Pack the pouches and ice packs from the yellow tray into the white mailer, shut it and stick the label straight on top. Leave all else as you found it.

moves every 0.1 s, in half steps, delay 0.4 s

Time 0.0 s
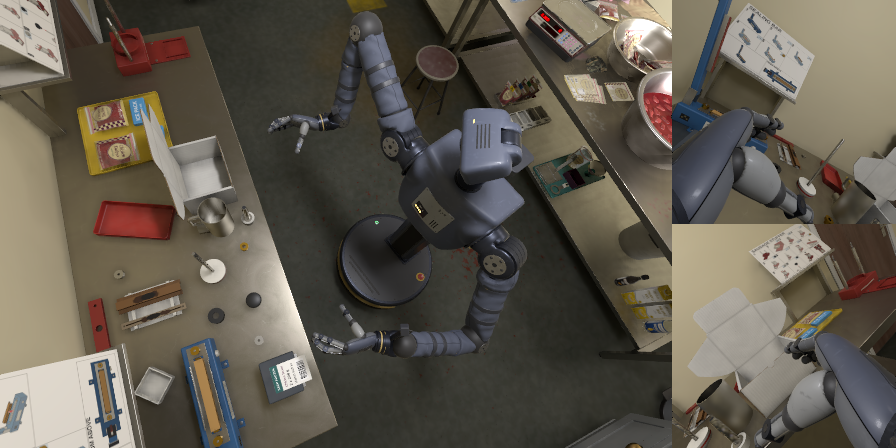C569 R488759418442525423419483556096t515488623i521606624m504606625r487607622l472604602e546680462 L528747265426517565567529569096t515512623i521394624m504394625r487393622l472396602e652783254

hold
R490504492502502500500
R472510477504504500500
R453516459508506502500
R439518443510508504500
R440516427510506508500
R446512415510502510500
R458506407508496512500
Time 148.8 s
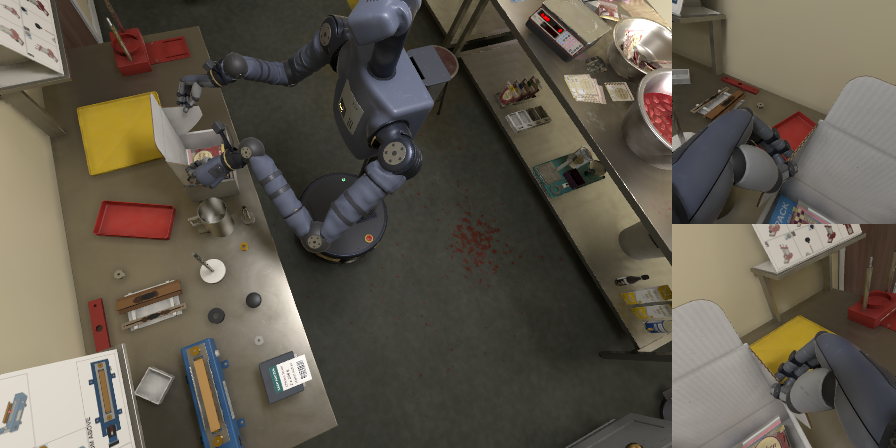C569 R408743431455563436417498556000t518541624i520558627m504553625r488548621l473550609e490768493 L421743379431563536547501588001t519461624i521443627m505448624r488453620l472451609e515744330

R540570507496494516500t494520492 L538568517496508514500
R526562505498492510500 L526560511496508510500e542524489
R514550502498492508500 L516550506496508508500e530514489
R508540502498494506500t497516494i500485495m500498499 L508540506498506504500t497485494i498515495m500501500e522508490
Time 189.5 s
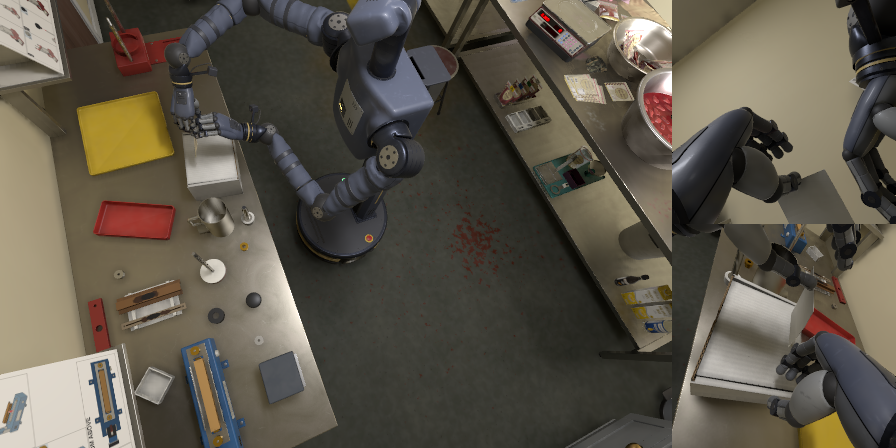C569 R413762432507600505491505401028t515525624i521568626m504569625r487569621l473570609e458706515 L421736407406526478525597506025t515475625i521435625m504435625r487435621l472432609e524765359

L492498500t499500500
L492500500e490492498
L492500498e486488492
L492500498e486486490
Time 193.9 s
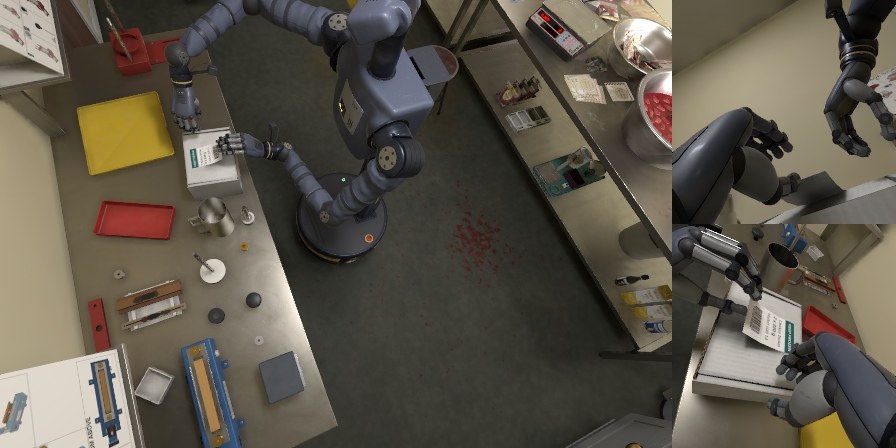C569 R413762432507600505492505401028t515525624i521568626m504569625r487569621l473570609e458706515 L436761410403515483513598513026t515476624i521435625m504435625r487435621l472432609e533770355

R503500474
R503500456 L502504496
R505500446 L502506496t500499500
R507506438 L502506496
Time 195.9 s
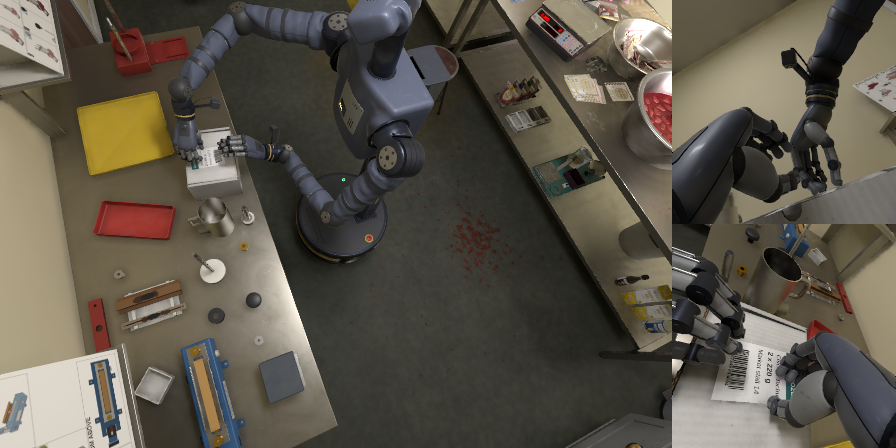C569 R416771407506600504491504401024t515525624i521565624m504564623r487569621l473570609e451711497 L437763410403515483513598512023t515472624i521435625m504435625r487435621l472432609e534770355

R499514554i500501500
R505516544i500498500m500500502
R515518528i500497500m500497501
R518518508i500497500m500495501
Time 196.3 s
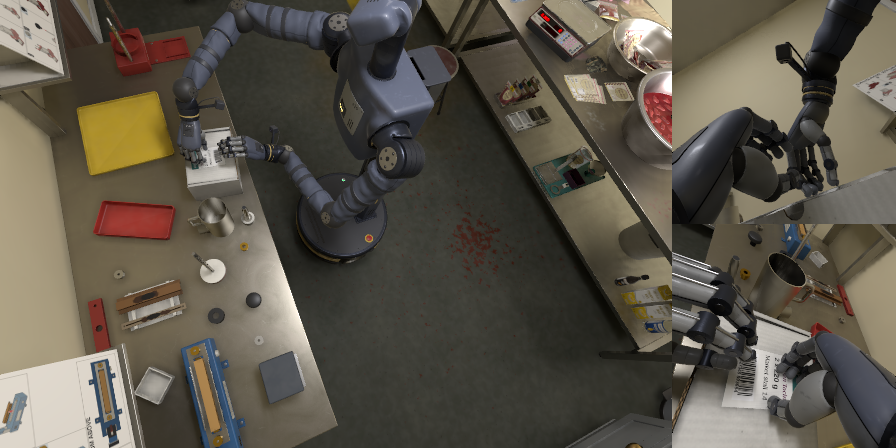C569 R419771409506600503491504400032t515525624i521571626m504573625r487569621l473570609e452710501 L437763409403515483513598513022t515472624i521435625m504435625r487435621l472432609e534770355

R516518492m500495501
R514518484m500495501
R514518484
R510516490
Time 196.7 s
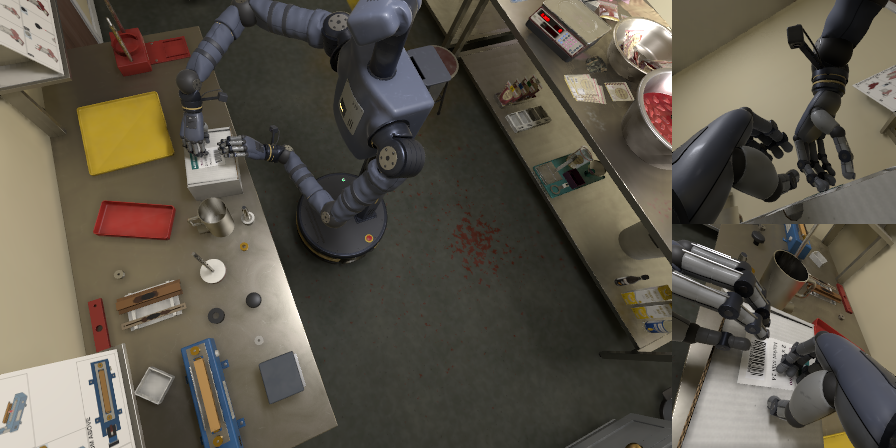C569 R420771414505600502491503400031t515525624i521569626m504573626r487569621l473570609e454710506 L437763409403515483513598513022t515472624i521435625m504435625r487435621l472432609e534770355

Ri500504500m500505502
Ri500505501m500508503
Rm500509503
Ri500506501m501510503
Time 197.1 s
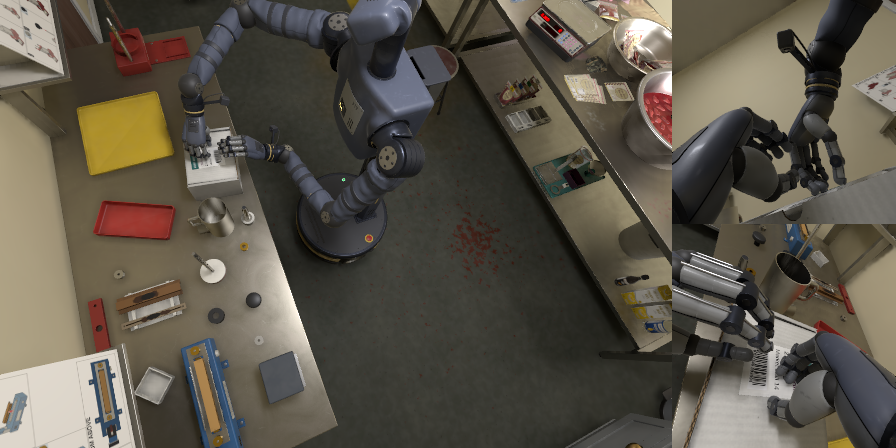C569 R422771411506600503491504401024t515525624i521565625m504562624r487569621l473570609e453710504 L437763409403515483513598513022t515472624i521435625m504435625r487435621l472432609e534770355

Ri501506501m501511503
Ri501506502m501512504 L498502496
Ri501506502m500512504
Ri501506502m500512504
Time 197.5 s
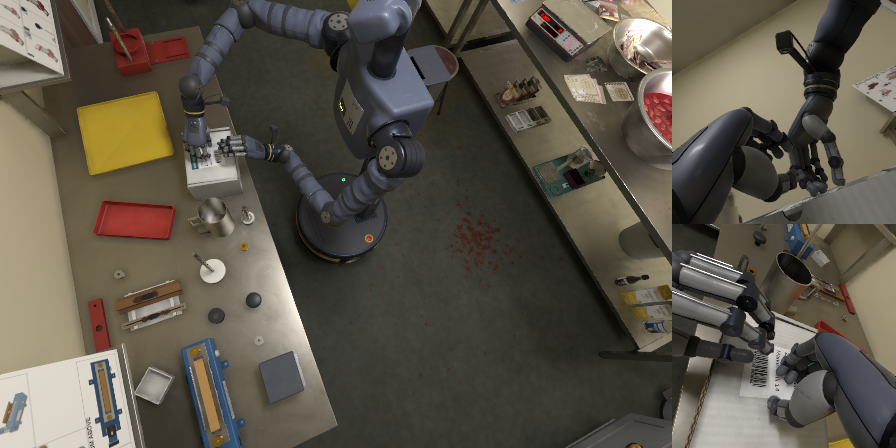C569 R422771411506600504491504401025t515525624i520566624m504564624r487569621l473570609e453710504 L437763409403515483513598513022t515472624i521435625m504435625r487435621l472432609e534770355

Rm500512504
Ri501506501
Ri501506501m499512504
R504516504i500506501 L504498498
R506514514i500506501m499513504 L516496500
R509514528 L526494505
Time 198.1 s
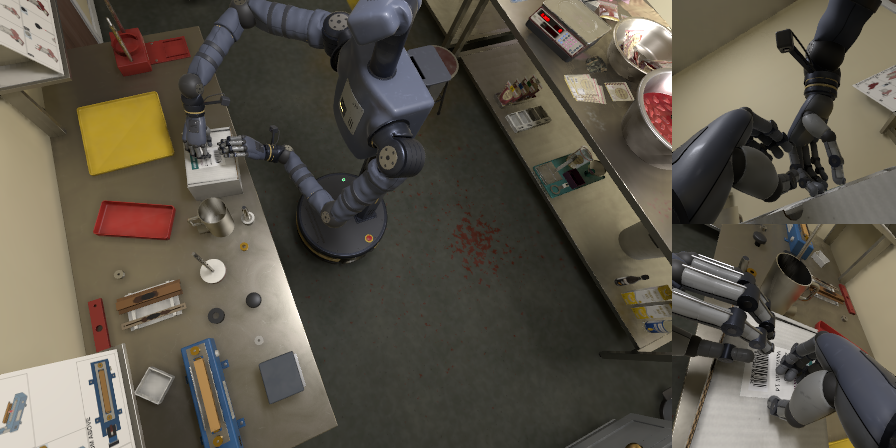C569 R422771411506600503491504401027t515525624i521568625m505567625r487569621l473570609e453710504 L437763409403515483513598512022t515472624i521435625m504435625r487435621l472432609e534770355

R519516542 L534492509
R533518541i500497499m501505502 L530490505502500496500t500509500i500491500m500491500r500491500l500491500
R549520525i500495499m501498501 L516488494504504490500t500517500i500483500m500482500r500485500l500486500
R548520497m502494501 L504486482506508484500t500522500i500478500r500478500l500481500
R535518467m502493501 L503482470508510478500m500484500r500483500l501487500
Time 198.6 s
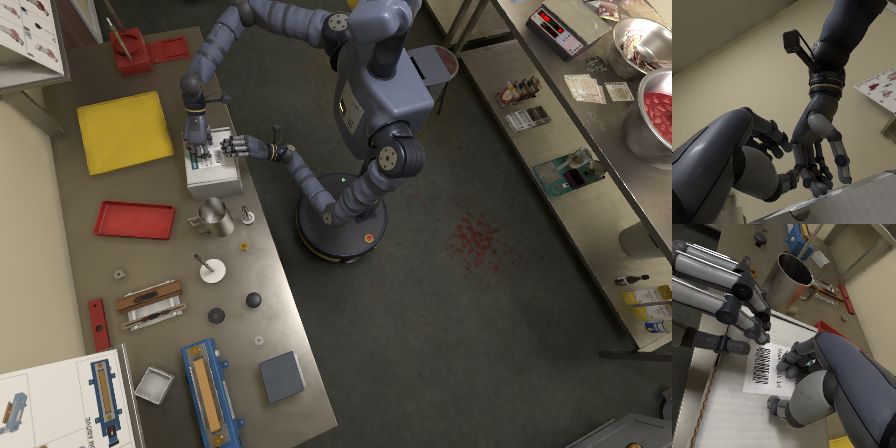C569 R423770414505600503491503400035t515525624i521573626m503577627r487569621l473570609e455710509 L441761409403515483513598513022t515472624i521435625m504435625r487435621l472432609e537772354

R525516447m502495501 L505478462511514474500r500490500
R517514440m501501502e477500448 L509476458511516472500l500497499e519486440
R499510450 L511474454511516472500e515480434
R471508465m500509503 L511472450511516472500e515474432
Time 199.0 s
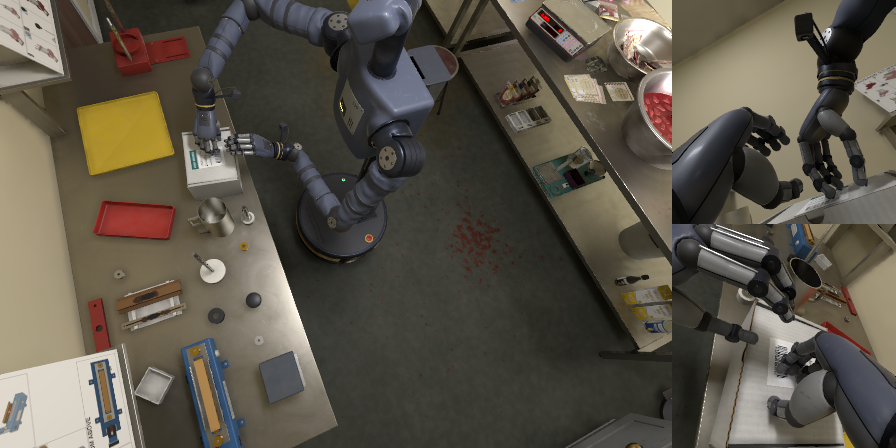C569 R431771416505600503491503400031t515525624i521569625m503572626r487569621l473570609e456710511 L445759408404524488522596515058t515490624i521415626m504418625r487416622l472414610e541772348

R448508477m499511504 L513470444513518474500e520464422
R438508483i500502501m499511504 L517472434513518474500e524452410
R440508497m499511504 L521476428510520476500
R448510515m499511503 L524480426510520478500
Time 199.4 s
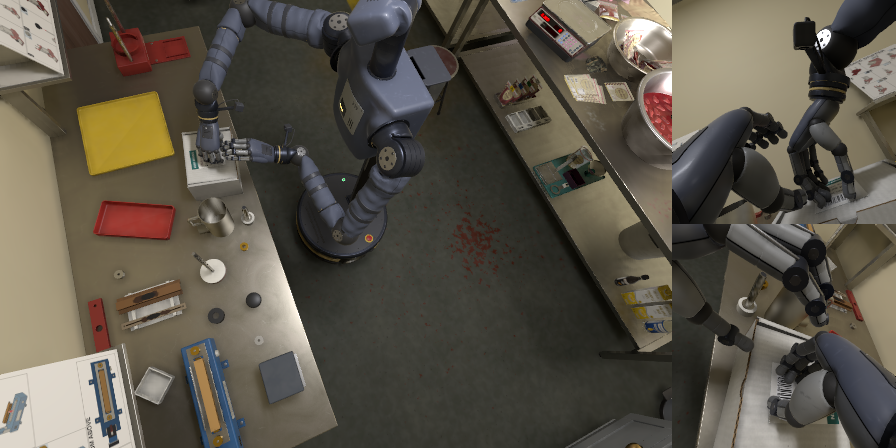C569 R432772406506600504491505401024t515525624i521567625m505562624r487569621l473570609e452709501 L447754400410544501544588518070t515495624i521411626m504411625r487410622l473410609e544768334

R459512537m499511503 L523486432510518482500
R469512555 L519492446510514486500
R479514562i500499499 L511496466506510490500
R485516556m499501502 L502498486502504496500
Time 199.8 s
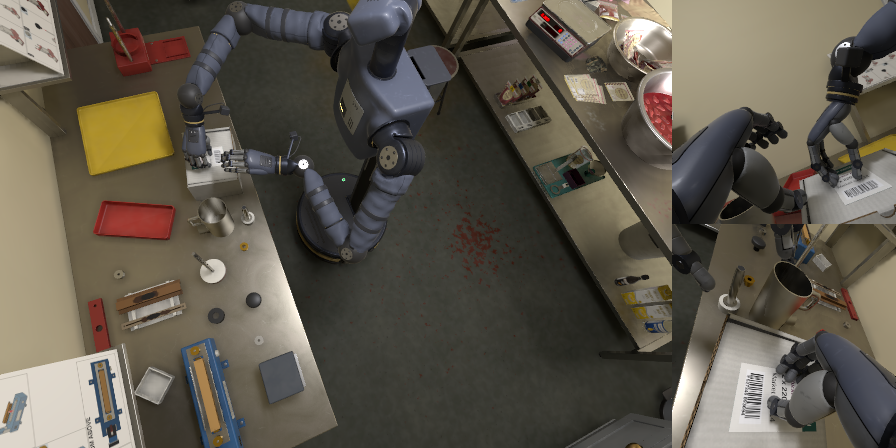C569 R421771403507600504491504400028t515525624i521569626m505567625r487569621l473570609e451710496 L452749386421559517561577517070t515495624i521411626m504411625r487410622l473410609e551756314

R489518542m499496501
R493518526m499493500
Rm499491500
Rm499490499
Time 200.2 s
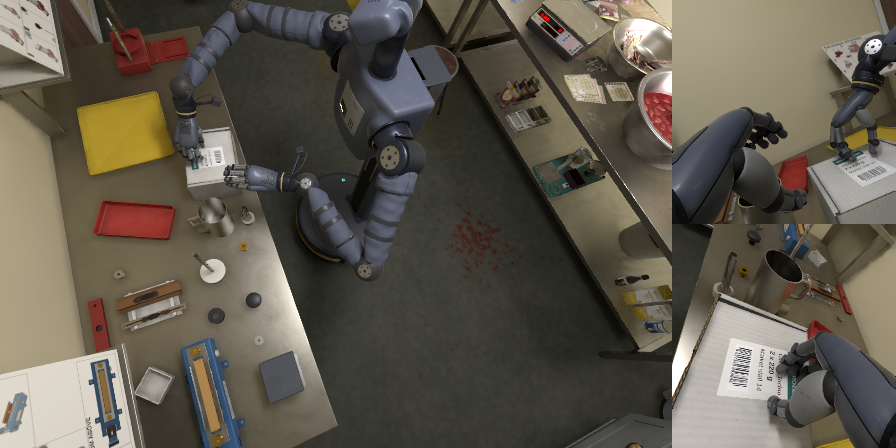C569 R416770412506600503492503400033t515525624i521568625m504578627r487569621l473570609e453711502 L456747376428564527569571515070t515495624i521411626m504411625r487410622l473410609e557747305

Rm500490499
Rm500492499
R500514508m500494500
L498500504
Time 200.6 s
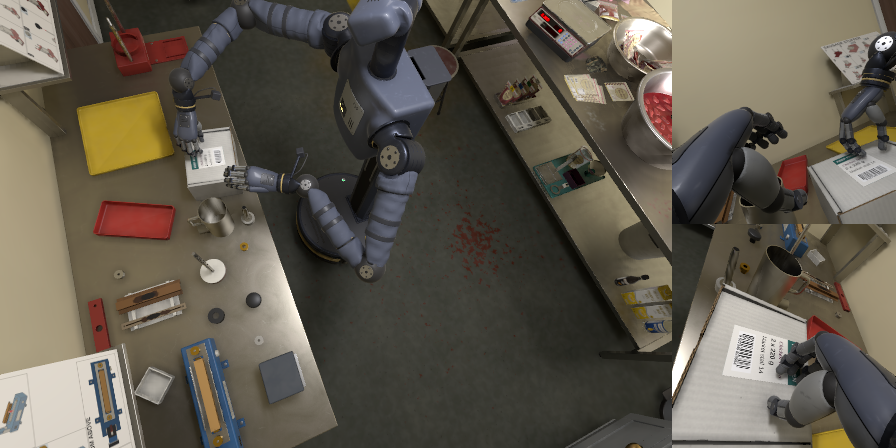C569 R415770415506600503492503400031t515525624i521568625m503575627r487569621l473570609e453711504 L456747376428564527569571515070t515495624i521411626m504411625r487410622l473410609e557747305

L498500504
Rm500500501
Rm501501501
Rm501502501
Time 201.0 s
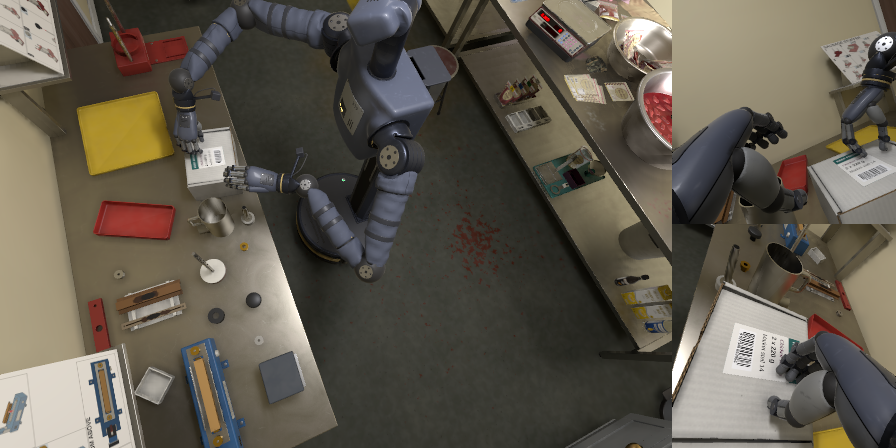C569 R415771415506600503491504400027t515525624i521568625m503566625r487569621l473570609e453711504 L456747376428564527569571515070t515495624i521411626m504411625r487410622l473410609e557747305

Rt500498500i500503500m501505502r500503500l500503500
R504494512500500500500t500489500i500511500m500511502r500511500l500511500
R508472520496500504500t500484500i500516500m500522502r501513501l500516500
R511460532486498510500t500487500m500520500r500512500
R515460546476496516500m500510499r500507500
R521474556472496517500m500501499 L502500502
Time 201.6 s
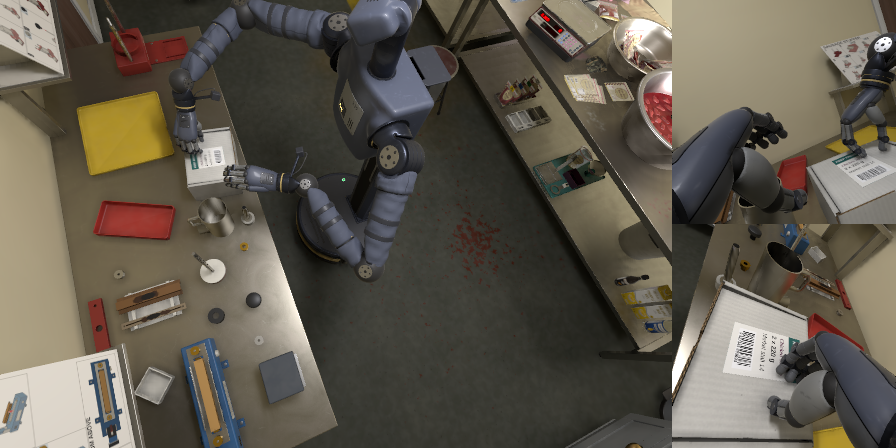C569 R415771416506600504491504400029t515524624i521570625m504566624r487570621l473572609e453710505 L456747377428564527569571515070t515495624i521411626m504411625r487410622l473410609e557748305

R521484560470496517500m500498500
R519494558472496519500m500498500
R519498556472496519500
R521500554472498521500
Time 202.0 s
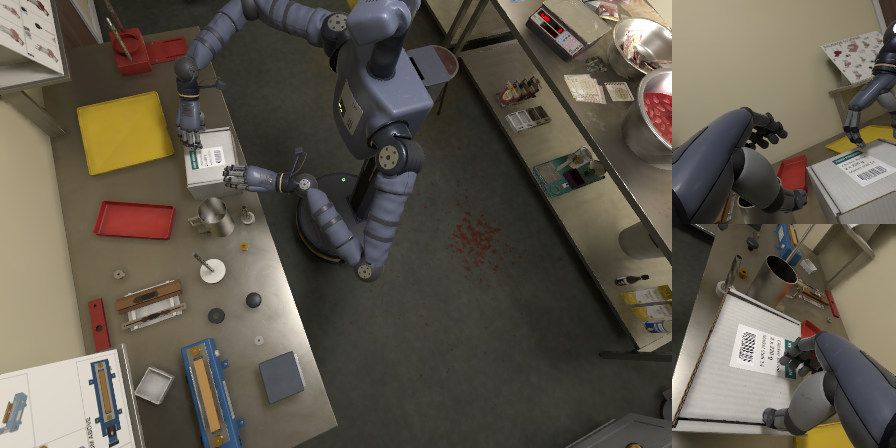C569 R417764423497600491493491401061t515510624i521584625m504587626r487584622l473587609e461709520 L455747377428564527569571515070t515495624i521411626m504411625r487410622l473410609e557748305

R521500556472500521500
R523502552474502523500
R521502546475506525500
R519500534483514526500
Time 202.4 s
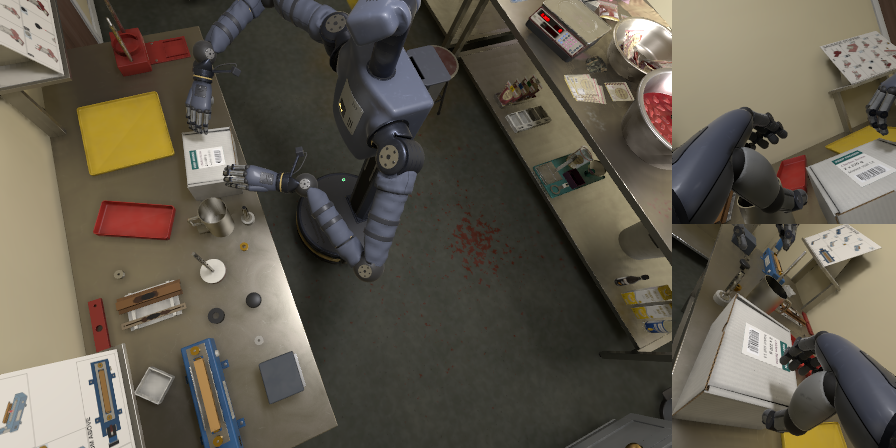C569 R421762434483594470499470405060t515509624i521584625m504585625r487585622l473587609e475710536 L455747377428564527569571515070t515495624i521411626m504411625r487410622l473410609e557748305

R516498520490520524500
R514498506496522518500
R508498496502524514500
R504496490506524512500
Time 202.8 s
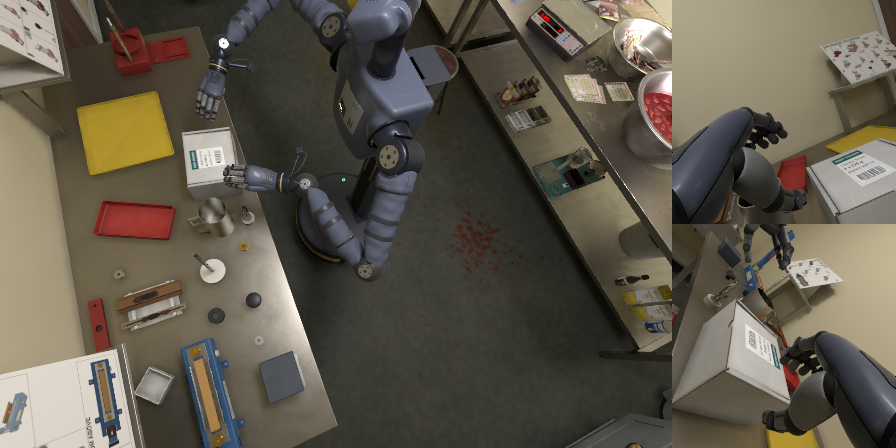C569 R425761445465582455502453412060t515509624i521584625m504584625r487585622l473587609e489708546 L455747377428564527569571515070t515495624i521411626m504411625r487410622l473410609e557748305

R500490490506516508500
R496484492508510504500
R492482496510508500500
R492484498510506500500
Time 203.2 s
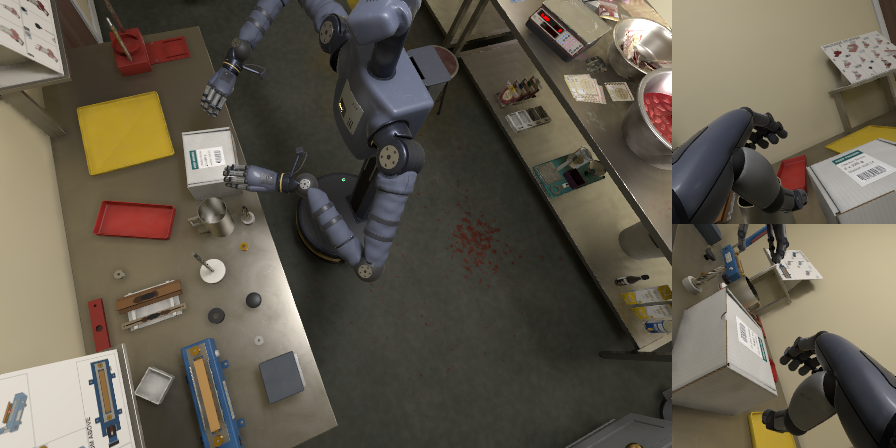C569 R427760446448576462494452413060t515509624i521584625m504584625r487585622l473587609e493708548 L455747377428564527569571515070t515495624i521411626m504411625r487410622l473410609e557748305

R492484498508506500500
R492482498510506500500
R488474498514506496500
R482466498518504492500
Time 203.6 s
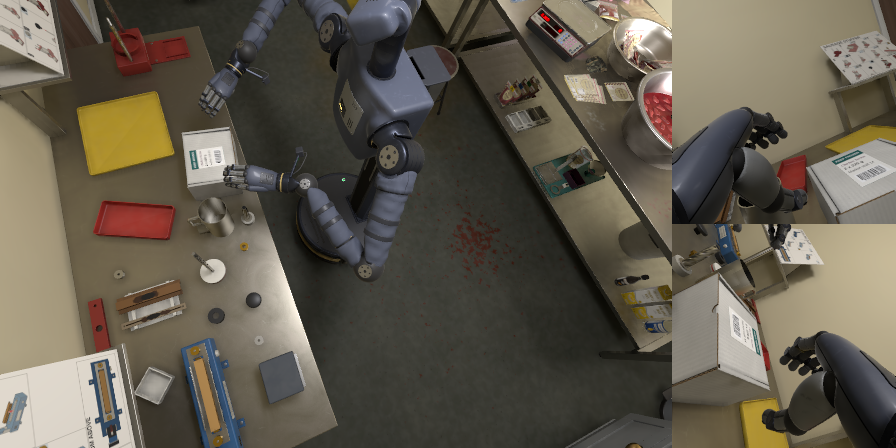C569 R426757445443577471487457411060t515509624i521584625m504584625r487585622l473587609e491705547 L455747377428564527569571515070t515495624i521411626m504411625r487410622l473410609e557748305

R480464498520500490500
R482468500520498490500
R486474500514498492500
R494486500508498496500
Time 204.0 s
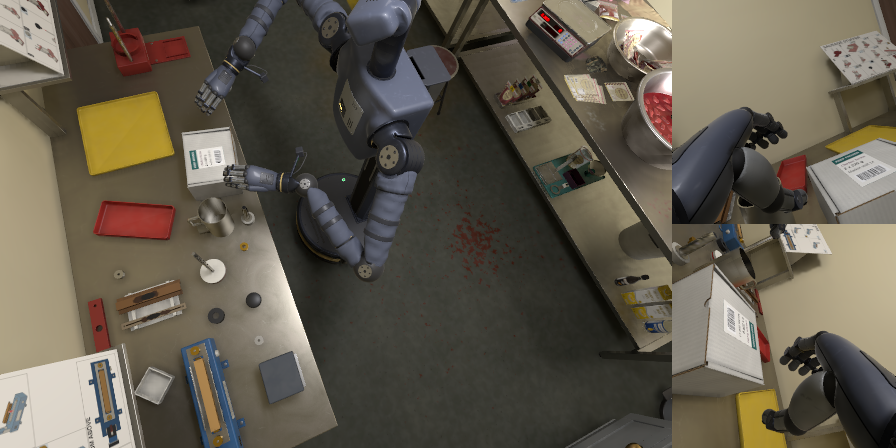C569 R423753445443580481483466408060t515509624i521584625m504584625r487585622l473587609e488705546 L455747377428564527569571515070t515495624i521411626m504411625r487410622l473410609e557748305

hold
R500498500
hold
hold
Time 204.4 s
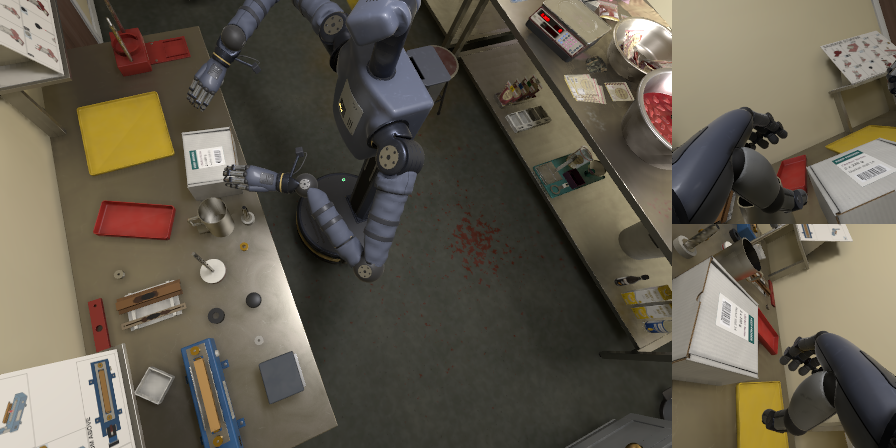C569 R420747445449585490482478404060t515509624i521584625m504584625r487585622l473587609e484705543 L455747377428564527569571515070t515495624i521411626m504411625r487410622l473410609e557748305

hold
hold
hold
hold
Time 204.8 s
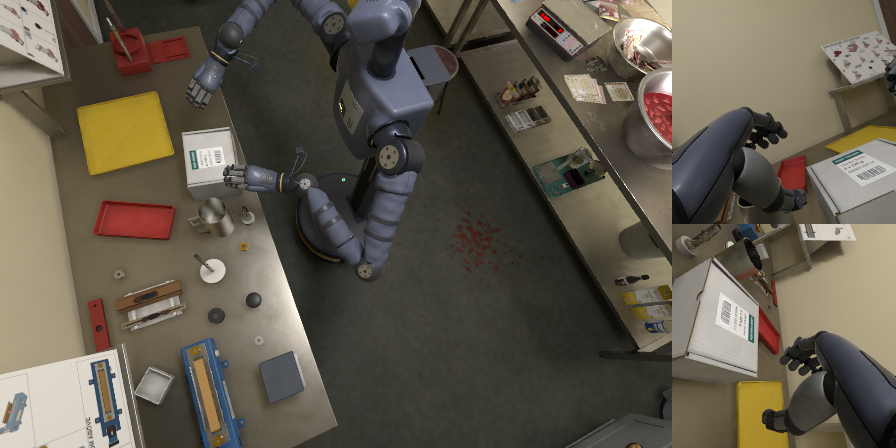C569 R420747445449585491482479404060t515509624i521584625m504584625r487585622l473587609e484705543 L455747377428564527569571515070t515495624i521411626m504411625r487410622l473410609e557748305

hold
hold
hold
hold
